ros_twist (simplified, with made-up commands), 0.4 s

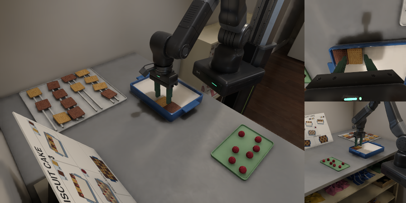R 514 101 910, -3 9 -100, 20 -97 -9, 53. Base. Camera 885 628 1419, -40 -66 -64, -87 49 4

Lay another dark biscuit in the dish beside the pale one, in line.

twist: {linear: {x: 0.132, y: -0.137, z: 0.041}, angular: {x: -0.08, y: -0.01, z: -1.17}}
gripper: {position: 0.057}
cmd_vel: {linear: {x: 0.000, y: 0.000}, angular: {z: 0.000}}
